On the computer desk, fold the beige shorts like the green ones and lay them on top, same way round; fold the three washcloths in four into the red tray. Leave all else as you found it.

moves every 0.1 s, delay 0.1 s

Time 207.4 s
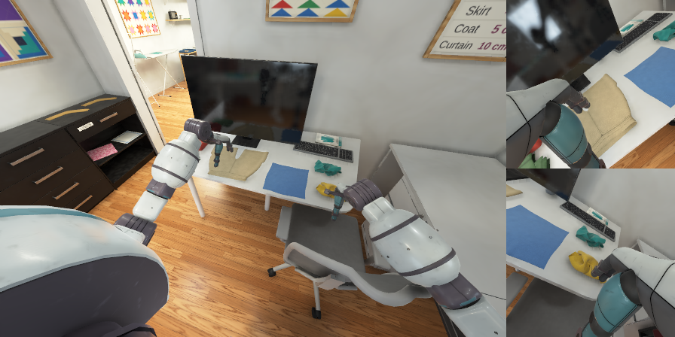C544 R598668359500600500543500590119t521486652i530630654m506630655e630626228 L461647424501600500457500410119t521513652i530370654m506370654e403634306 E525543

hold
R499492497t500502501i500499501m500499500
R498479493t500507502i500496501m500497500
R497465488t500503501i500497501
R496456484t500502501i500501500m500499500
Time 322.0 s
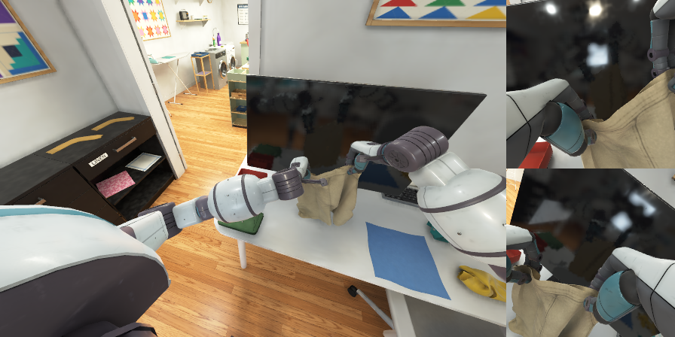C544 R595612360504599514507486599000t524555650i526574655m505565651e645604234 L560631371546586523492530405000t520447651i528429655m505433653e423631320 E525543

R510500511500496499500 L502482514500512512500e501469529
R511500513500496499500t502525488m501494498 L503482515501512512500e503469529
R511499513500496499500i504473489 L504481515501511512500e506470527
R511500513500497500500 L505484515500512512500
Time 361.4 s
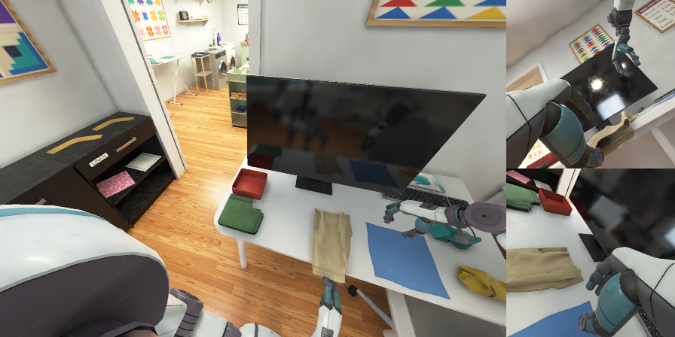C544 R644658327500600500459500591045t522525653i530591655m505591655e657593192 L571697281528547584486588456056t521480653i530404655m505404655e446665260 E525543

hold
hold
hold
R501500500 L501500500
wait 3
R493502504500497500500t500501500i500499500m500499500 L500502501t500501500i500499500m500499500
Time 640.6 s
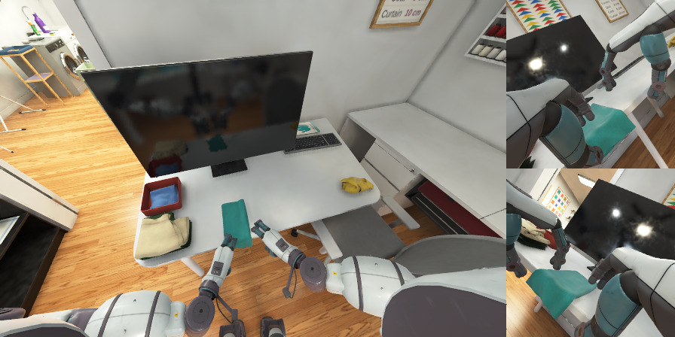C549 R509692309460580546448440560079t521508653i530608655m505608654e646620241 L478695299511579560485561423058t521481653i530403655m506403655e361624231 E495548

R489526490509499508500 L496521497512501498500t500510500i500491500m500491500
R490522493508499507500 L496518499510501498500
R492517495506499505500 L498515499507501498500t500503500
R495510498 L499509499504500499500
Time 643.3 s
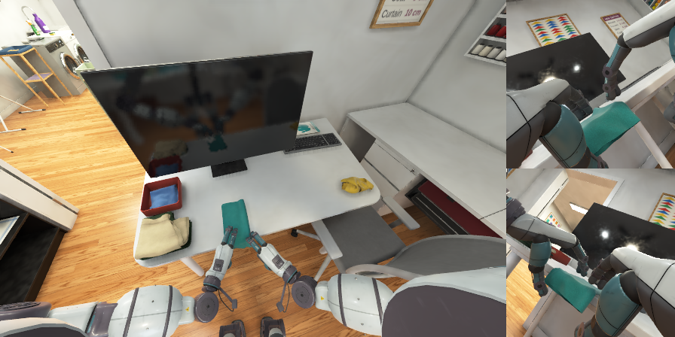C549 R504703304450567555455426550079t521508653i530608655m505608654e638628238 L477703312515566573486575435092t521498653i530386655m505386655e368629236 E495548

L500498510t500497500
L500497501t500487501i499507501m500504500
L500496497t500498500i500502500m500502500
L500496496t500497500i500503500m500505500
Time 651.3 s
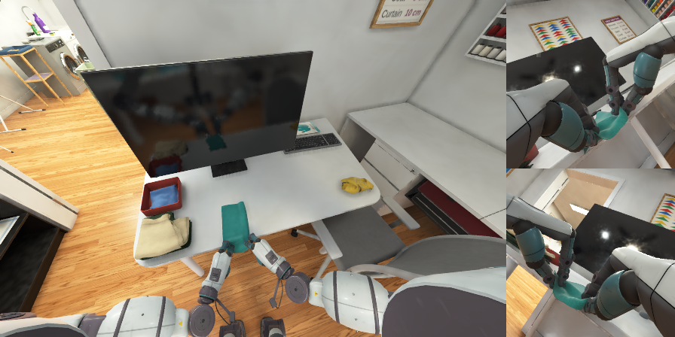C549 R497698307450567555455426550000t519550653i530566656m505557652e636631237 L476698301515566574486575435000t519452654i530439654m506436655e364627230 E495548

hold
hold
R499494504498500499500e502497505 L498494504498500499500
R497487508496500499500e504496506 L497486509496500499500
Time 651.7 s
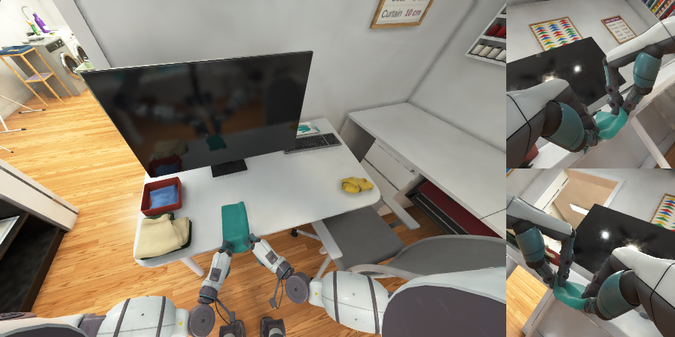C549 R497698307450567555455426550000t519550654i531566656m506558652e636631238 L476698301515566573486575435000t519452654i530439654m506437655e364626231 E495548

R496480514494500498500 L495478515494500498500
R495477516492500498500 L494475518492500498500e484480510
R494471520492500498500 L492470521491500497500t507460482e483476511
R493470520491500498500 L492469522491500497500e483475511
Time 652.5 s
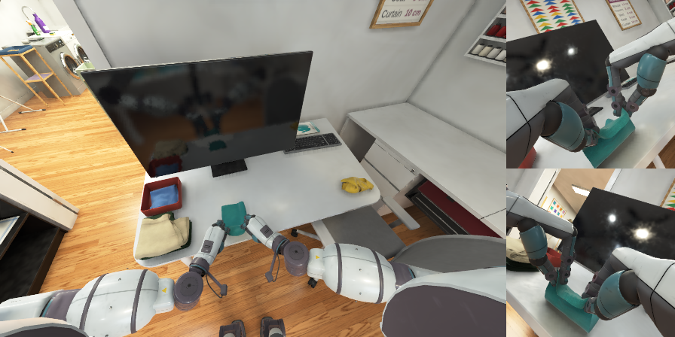C549 R493677321455580539451441564000t519550654i531566656m506558652e639622257 L471677316519580557490559420000t519452654i530439654m506436655e352609238 E495548

R492469524493500498500 L492468526493500498500e488476512
R492469525493500498500 L491469526493500498500e489476513
R492471525492500498500 L491471525493500498500e490476513
R491470526492500498500 L491470525493500498500
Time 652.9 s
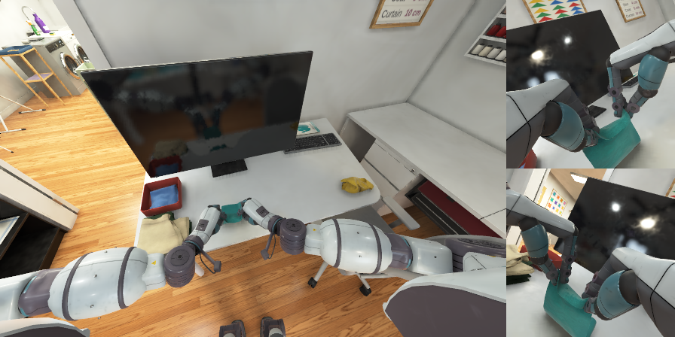C549 R489666330457585531449449570000t519550654i531566656m506558652e638614273 L468665325522584549492552415000t519452654i530439654m506436655e347599243 E495548

R490470525493500498500 L491470525493500498500
R490472523493500498500 L490472523493500498500
R488472522494500498500e489477537 L488472522494500498500
R486472522494500498500 L486472521495500498500
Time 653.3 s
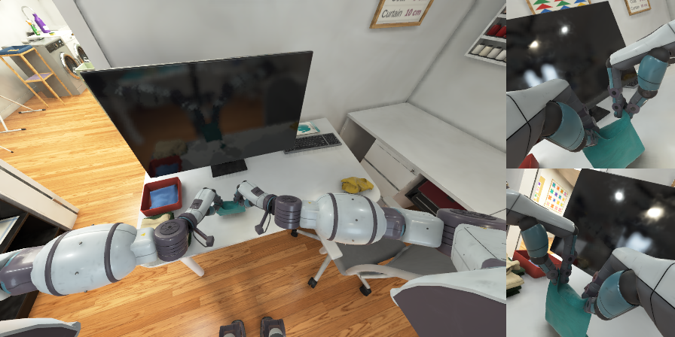C549 R486654340459589522448458575000t519550654i531566656m506558652e634605288 L464653335524588540493543410000t519452654i530439654m506436655e344590247 E495548

R483472521495500498500 L482472521495500499500
R480472520496500499500 L480471520496500499500e489470501
R477472519496500499500 L476471520496500499500e489468498
R474472518496500499500 L474472518496500499500e489469493
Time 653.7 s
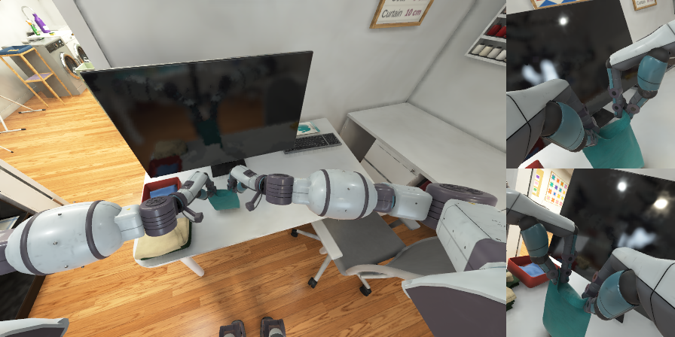C549 R478643348461591516448464577000t519550654i531566656m506558652e626598301 L457642343526590535494538408000t519452654i530439654m506436655e339578247 E495548

R471473517497500499500 L471473517496500499500e489470489
R470477516497500499500 L469476515496500499500
R469481513496500499500 L469480513496500499500
R469482512496500499500e469489526 L469482512497500499500
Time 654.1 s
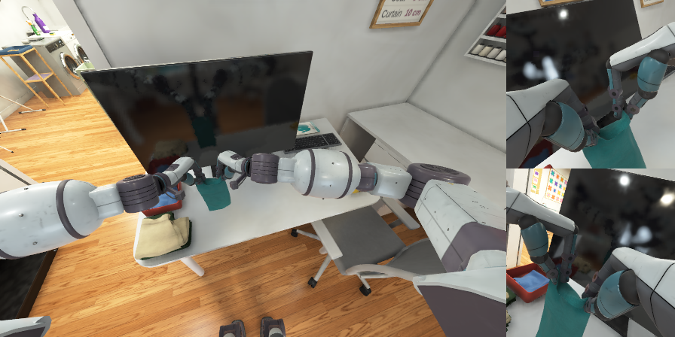C549 R467633355462592511447469579000t519550654i531566656m506558652e615594313 L445632350527592530494532406000t519452654i530439654m506436655e335567243 E495548

R469486509497500499500e469492523 L469487509497500499500
R468490508e468496520 L468491507
R466494505499500499500 L466493505498499500500
R464494504 L464493505
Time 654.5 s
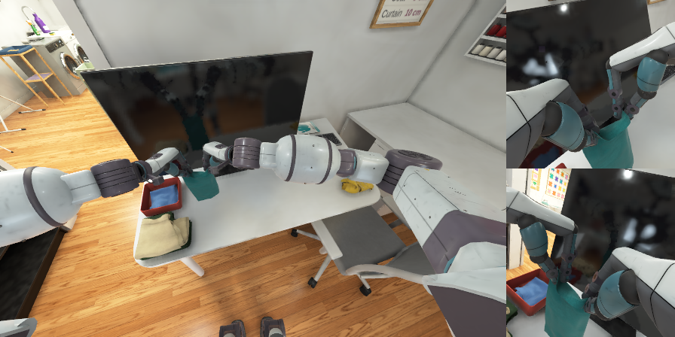C549 R454628358464593507447473580000t519550654i531566656m506558652e601591322 L433627353528592527494529405000t519452654i530439654m506436655e332560235 E495548

R463493504499500500500 L462493504499500500500
R462495503e462501514 L461496503499500499500
R460495502e461500513 L460496501499500499500
R460497500499500500500e460500511 L460497500
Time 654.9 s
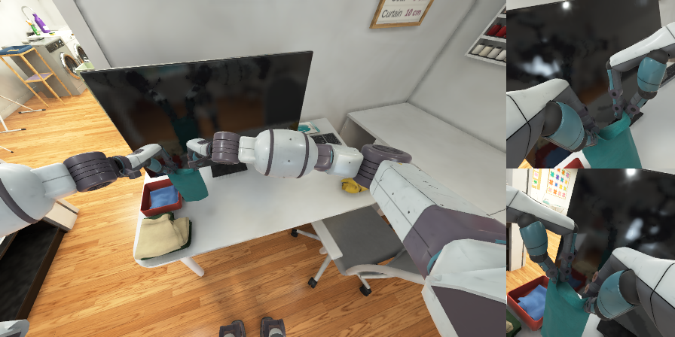C549 R438626359464593506446474580000t519550654i531566656m506558652e586592328 L417624354529592525495528404000t519452654i530439654m506436655e330554226 E495548

R460497499e460501509 L460497499499500500500
R461498497e461502507 L461498497
R462500495500500500500e462503505 L461499496499500500500
R463500494e463503504 L462500494499500500500
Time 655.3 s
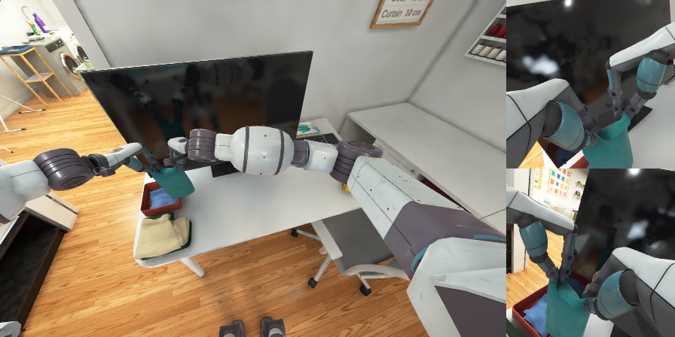C549 R422625359464593505446475581000t519550654i531566656m506558652e570592331 L401623354529593524495527404000t519452654i530439654m506436655e329550217 E495548

R463500493e463503502 L463500493
R464501492e464504501 L464501492
R466500491e466503500 L466501491
R469502491e469504499 L468503490
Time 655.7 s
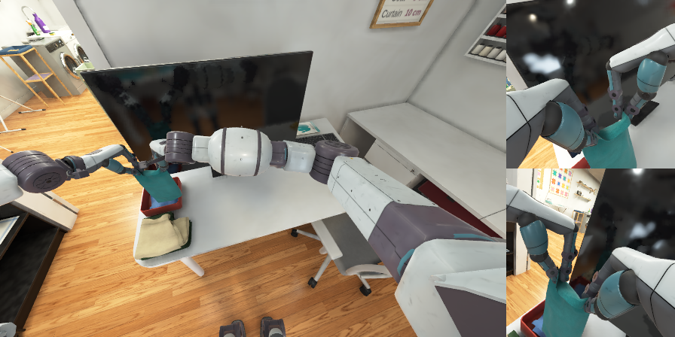C549 R407625356464593504446476581000t519550654i531566656m506558652e555593332 L386623351529593524495526404000t519452654i530439654m506436655e329547210 E495548

R474502492e474503498 L474502491
R480501493 L480501493
R489500496 L489501496
hold
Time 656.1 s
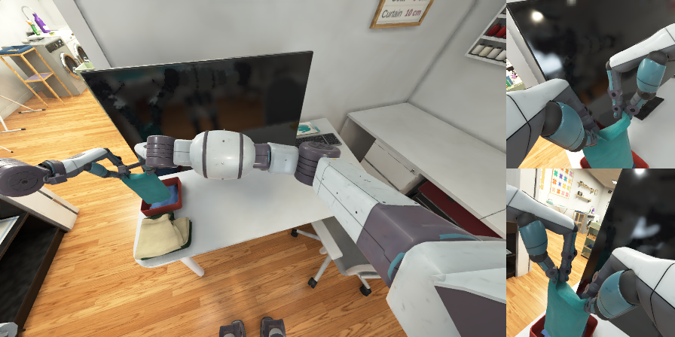C549 R397626353464593505446475581000t519550654i531566656m506558652e547594331 L376624348529593524495526404000t519452654i530439654m506436655e330545205 E495548

hold
R501500500
hold
hold
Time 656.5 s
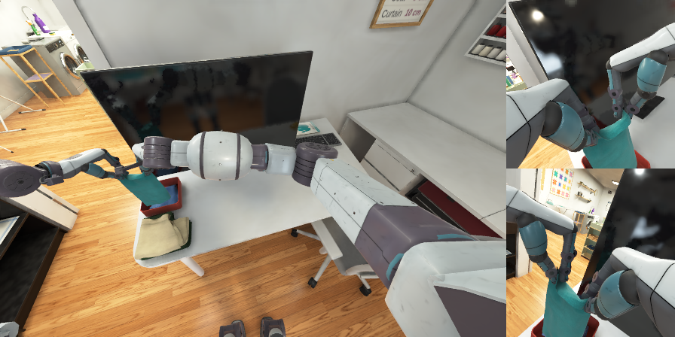C549 R397626352464593505446475581000t519550654i531566656m506558652e546594331 L376624347529593524495526404000t519452654i530439654m506436655e329545205 E495548

R500501500
R500502501 L500501501
L500501501
hold
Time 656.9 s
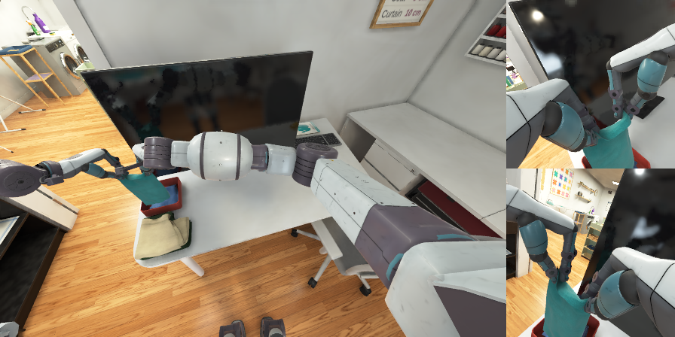C549 R397626353464593505446475581000t519550654i531566656m506558652e547594331 L376624348529593524495526404000t519452654i530439654m506436655e329545205 E495548

hold
hold
hold
R500503499 L500504499
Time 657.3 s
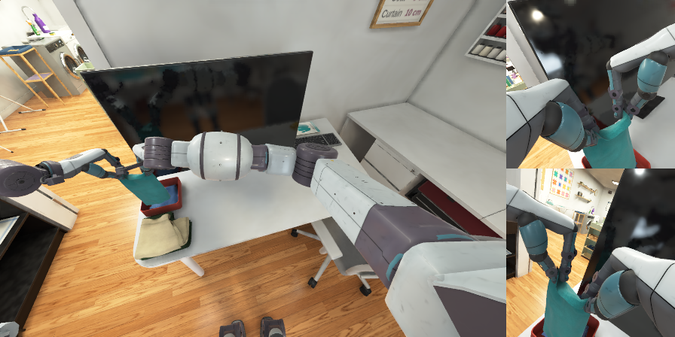C549 R397626353464593505446475581000t519550654i531566656m506558652e546594331 L376624348529593524495526404000t519452654i530439654m506436655e329545205 E495548

R500507498 L501509499
R500512497 L501514498
R500515498 L501516499
R499517500 L500518501
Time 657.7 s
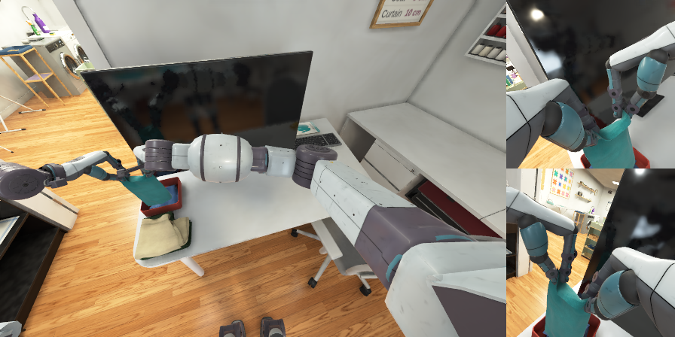C549 R397629352464593505446475581000t519550654i531566656m506558652e547597329 L376629347529593523495526404000t519452654i530439654m506436655e329546206 E495548

R499518503501500500500e500507497 L500519504501500500500
R498517507502500500500e499505497 L498518508502500501500
R497516512503500501500e499505497 L496516511502500501500
R496512515503500501500 L495511515503500501500
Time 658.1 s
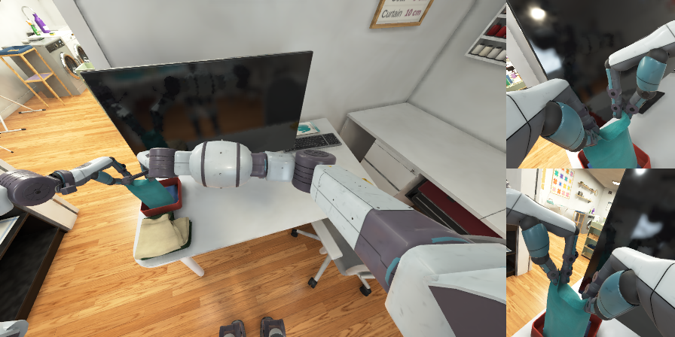C549 R396637354464593506446474580000t519550654i531566656m506558652e546600328 L376636349528593525495528404000t519452654i530439654m506436655e329548211 E495548

R496511517503500501500 L495510518503500501500
R495510518503500501500 L495509518504500501500
R495511518504501502500 L495511517504500501500
R496512516505500502500 L494513516505499502500
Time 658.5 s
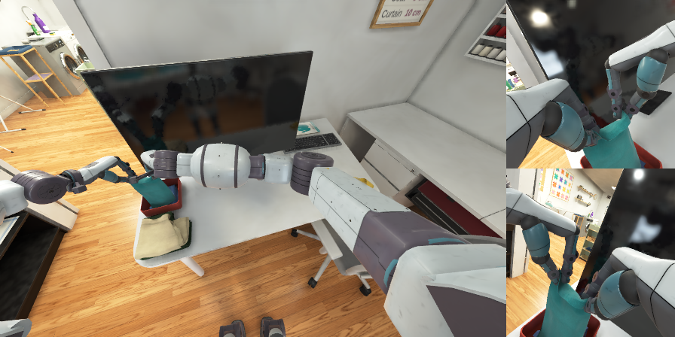C549 R394641361463592510446470579000t519550654i531566656m506558652e544602327 L374640356527592529494532405000t519452654i530439654m506436655e329552217 E495548

R496513514505500502500 L495513515505499502500
R497513512505500501500e497505497 L495512512505500501500
R497512509504500501500 L496511510504500501500
R498511508504500501500 L496510509504500501500
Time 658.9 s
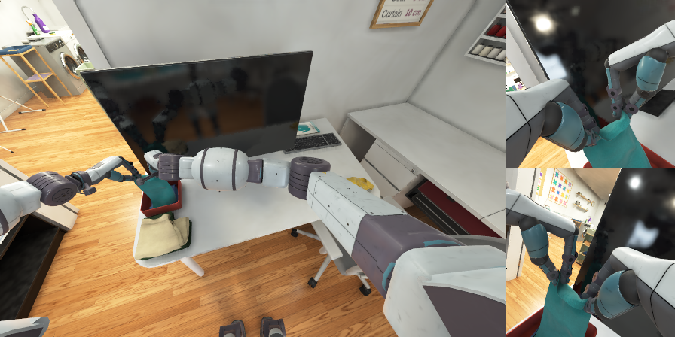C549 R393646367461591516447464577000t519550654i531566656m506558652e543604325 L372645362526590535493538408000t519452654i530439654m506436655e330556221 E495548

R498512507503500501500 L497512508503499501500
R498513508503501501500 L497513508503499501500
R498513508504501502500 L496514509504499502500
R497516509504500502500 L497516510505500502500
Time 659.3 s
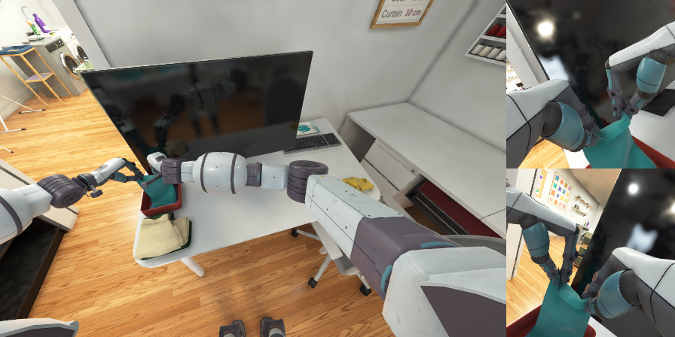C549 R392651370460589520448460575000t519550654i531566656m506558652e542608323 L371650365524589539493541409000t519452654i530439654m506436655e331565221 E495548

R498518510504500501500 L496517511505500501500
R497518511504500501500e494508494 L496517512505500501500
R497519510505500501500 L496518511504500501500
R497518510505500501500 L497519510504500501500
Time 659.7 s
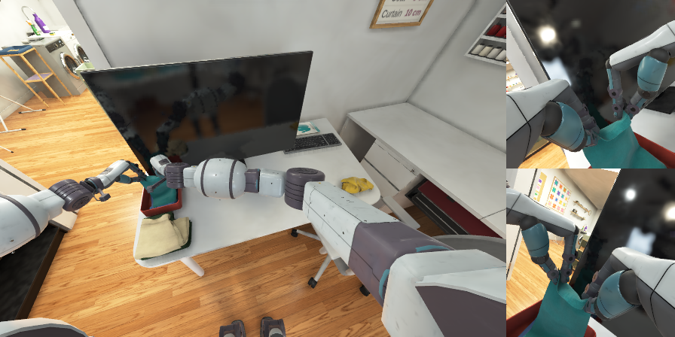C549 R391658374459587525448455573000t519550654i531566656m506558652e540612320 L370657370523587544492547412000t519452654i530439654m506436655e334576223 E495548

R497518509504500502500 L497518510504500501500e509529502
R498518510504500502500 L497519510504499502500e511532501
R498518510504500501500 L497519510504499502500e511531502
R498516509504501501500 L498518510504500501500e511527503
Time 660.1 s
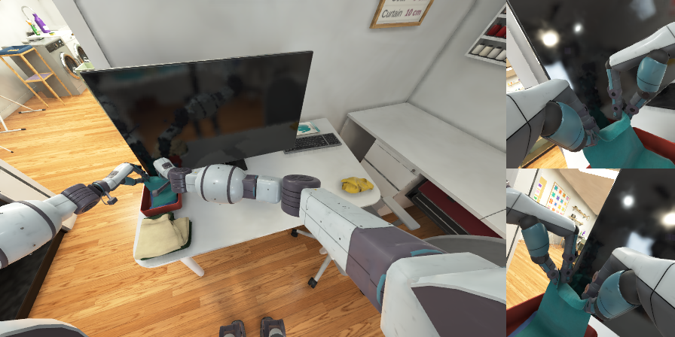C549 R390665379457585530449449570000t519550654i531566656m506558652e537617316 L369664374521585549492551415000t519452654i530439654m506436655e338587224 E495548

R498516507504501501500 L497516508504500501500e509522503
R498512506503500501500 L498511507e508518502
R499508504502500501500 L499508504502500501500e506512501
R500503503
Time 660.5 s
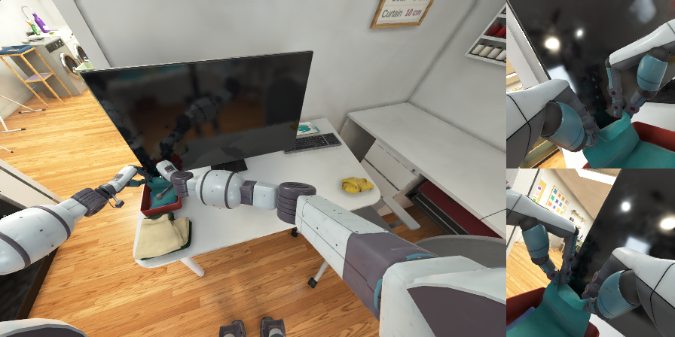C549 R389671381456583534450446568000t519550654i531566656m506558652e535620312 L368670377521583552491555417000t519452654i530439654m506436655e341593225 E495548

hold
hold
L500501500
hold
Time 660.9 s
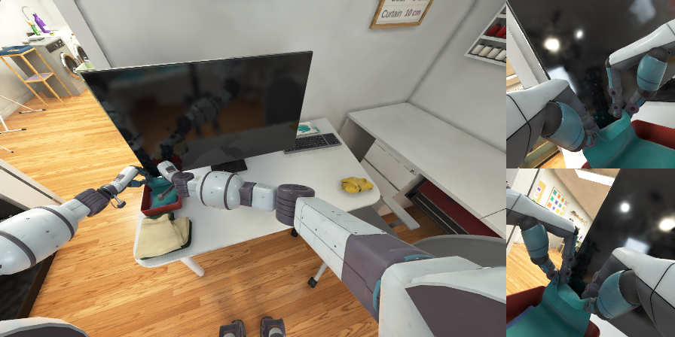C549 R388672382456583535450445567000t519550654i531566656m506558652e534621312 L368671378520582553491556417000t519452654i530439654m506437655e341594225 E495548

L500500500
R500500499499500500500 L500501499499500499500
R500501498498500499500 L500501498498500499500
R500502498496500499500 L501502498497500499500
R501502497495500498500 L502503497495500499500
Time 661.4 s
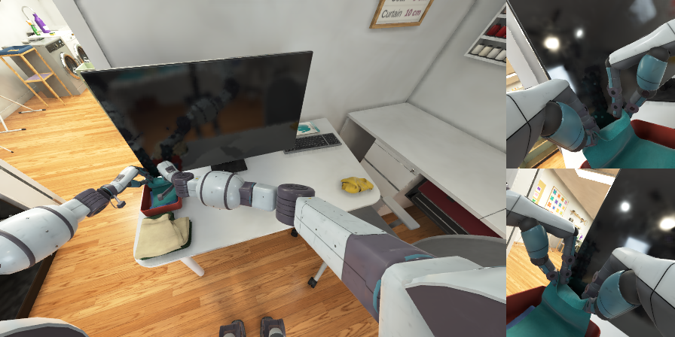C549 R389672382457584533450447568000t519550654i531566656m506558652e534620313 L368671377521583552491554416000t519452654i530439654m506436655e340592226 E495548

R501503496494500498500 L503505495494500498500
R501503496494500498500 L502504494494500498500
R501504494494500498500 L502505493494500498500
R502504492494500498500 L502505492494500498500
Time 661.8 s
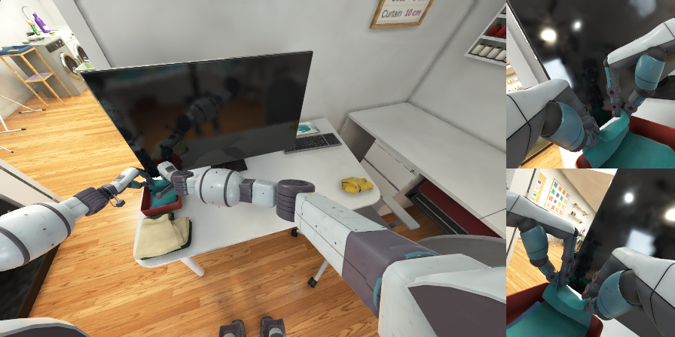C549 R389674380459587526449454572000t519550654i531566656m506558652e534617315 L369673375523586545493548412000t519452654i530439654m506436655e338586229 E495548

R502505491494500498500 L503506491493500498500
R503506491493500499500e503492507 L502506490493500499500
R503507491493500499500e503492507 L503506491494500499500
R504507491494500498500e503494506 L502507489494500498500
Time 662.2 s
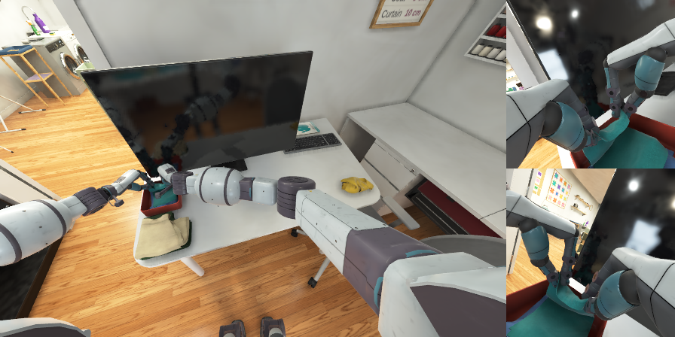C549 R390676376460590519448461576000t519550654i531566656m506558652e535614317 L370676371525589537494540408000t519452654i530439654m506436655e336580231 E495548

R503509489494499498500e502497503 L503509489493500498500
R503509489494499498500 L502509489493500498500
R503509490494500498500 L503510490494500499500
R503510490494500498500 L503511489495500499500
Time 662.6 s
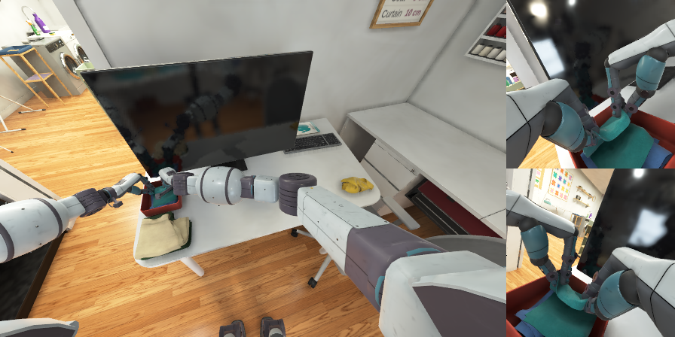C549 R391680371462592511447469579000t519550654i531566656m506558652e536614318 L371679366527592529495532405000t519452654i530439654m506436655e335574235 E495548

R502509491495500499500 L503509491495500499500
R502507493496500499500 L502507493496500499500
R501505496 L501504496
hold
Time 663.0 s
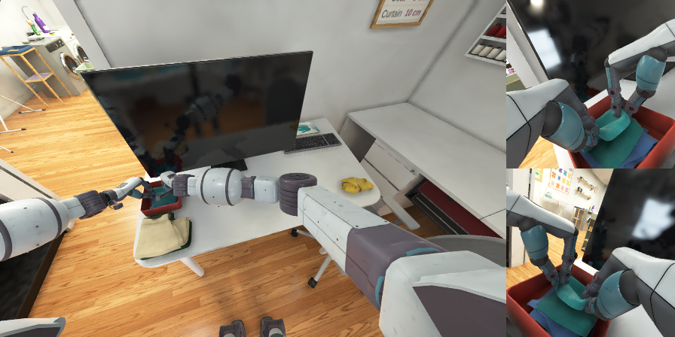C549 R392683367464593505446475581000t519550654i531566656m506558652e536614318 L372683363528593524495527404000t519452654i530439654m506436655e335572236 E495548

hold
hold
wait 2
R500500499
L501500500
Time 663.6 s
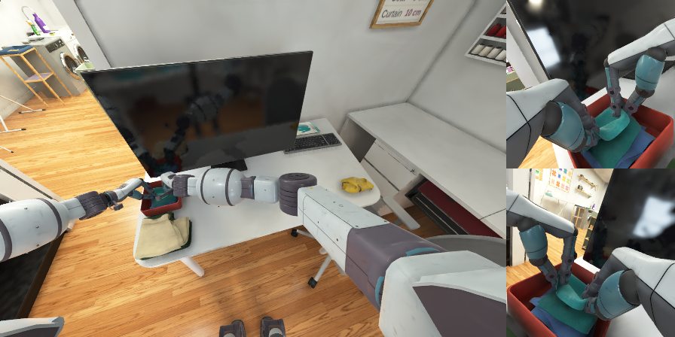C549 R392683367464593505446475581000t519550654i531566656m506558652e536614318 L372683362528593524495526404000t519452654i530439654m506436655e335572236 E495548

hold
R501500500
hold
hold
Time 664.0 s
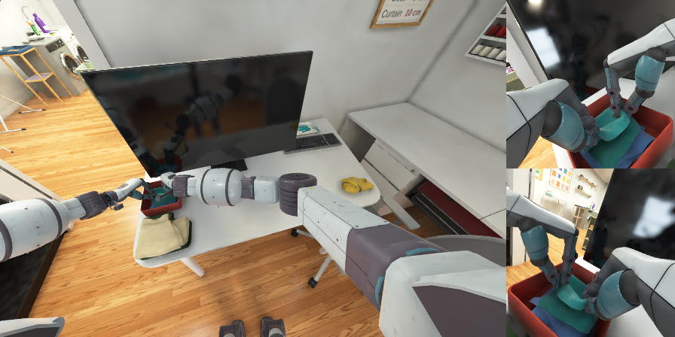C549 R393683367464593505446475581000t519550654i531566656m506558652e536614318 L372683362528593524495526404000t519452654i530439654m506436655e335572236 E495548

hold
hold
R500501498 L501501498
R501502496 L501502496
R501502495 L501503495
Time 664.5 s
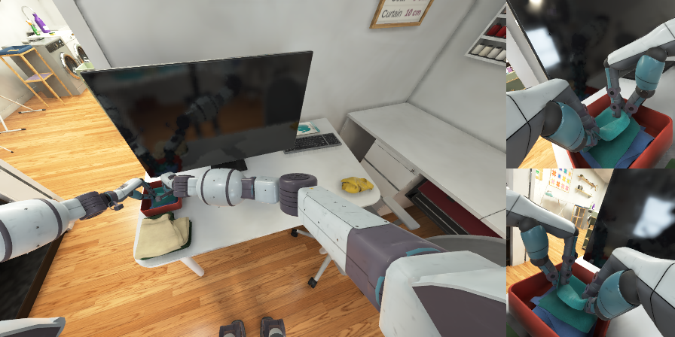C549 R393684367464593505446475581000t519550654i531566656m506558652e536614318 L373683362528593524495526404000t519452654i530439654m506436655e335572236 E495548

R501501496t506536483i497472487 L501501495t507461483
R501501496t505527489i498480491m500498498 L501501496t506471488i499516493m501508495
R501501497t503514496i498489496m500502501 L501500497t504484495i499506497m500504497
R500499498t502499499i498501498m499509502 Lt503499499i499495500m500497499
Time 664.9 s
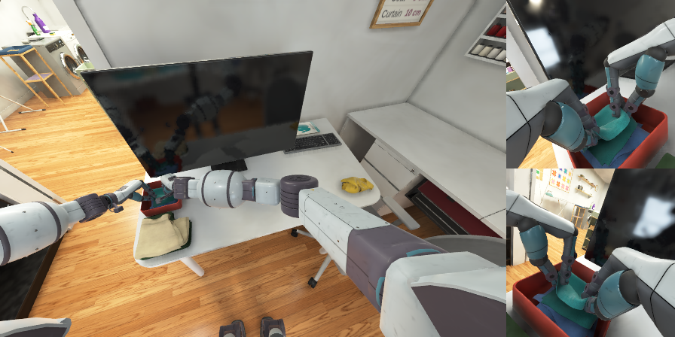C549 R393684365464593505446475581000t520551653i535565656m506560653e537615317 L373684360528593524495526404000t519451654i532438655m506435655e335573234 E495548

R500497499t501500500i496499499m499505502 L501498499t502497499i498497500m500500499
R501497498t503496500i497501498m500507501 L501497498t503500499i499495499m500497499
R501496497i498499498m500504501 L501495497t502499499i499498499m500499499
R501494496t503494500i497503498m500508501 L501493497t502503499i499494499m500495500
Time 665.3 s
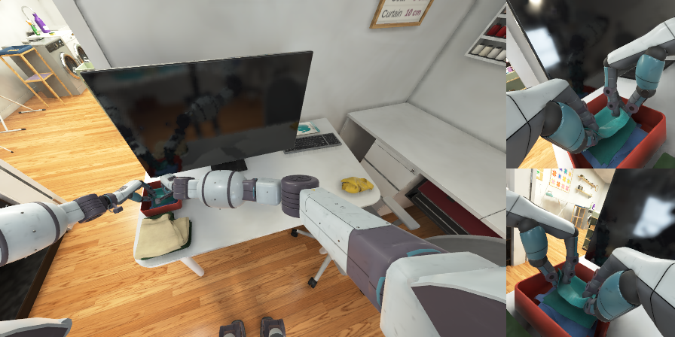C549 R393683364464593505446475581000t520548653i530569655m506566654e538615317 L373683359528593524495526404000t521451653i529432654m506432654e334572233 E495548

R501492496t503491500i498506498m500511501 L501492496t502508499i500491499m500493500
R502491494t502488499i499510498m500514500e505495505 L501491494t501511500i500489500m500491501
R502490493t499490500i501511501m500511500e505495505 L502490492t500512500i501490500m500490500
R503488492t499492500i502509502m500508500 L502488491t499510501i501492501m500490500
